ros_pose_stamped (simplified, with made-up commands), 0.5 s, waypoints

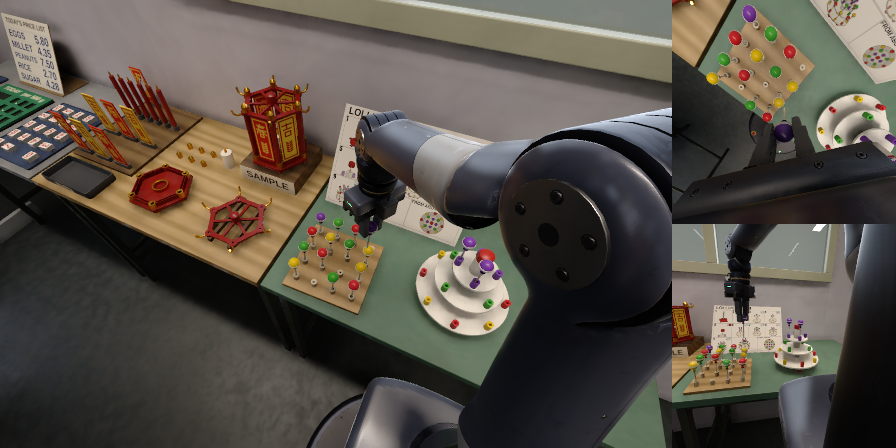R 385 284 244, -1 -1 -100, 85 -52 0, 25. Base. Camera 8 186 757, 55 26 -80, 42 -91 0
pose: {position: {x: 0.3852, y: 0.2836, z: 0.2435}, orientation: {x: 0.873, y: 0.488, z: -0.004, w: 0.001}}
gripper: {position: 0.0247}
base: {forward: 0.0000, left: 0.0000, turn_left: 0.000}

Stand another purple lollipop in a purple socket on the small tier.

pose: {position: {x: 0.4278, y: 0.1108, z: 0.3391}, orientation: {x: 0.768, y: 0.640, z: -0.012, w: 0.009}}
gripper: {position: 0.0189}
base: {forward: 0.0001, left: 0.0001, turn_left: 0.001}
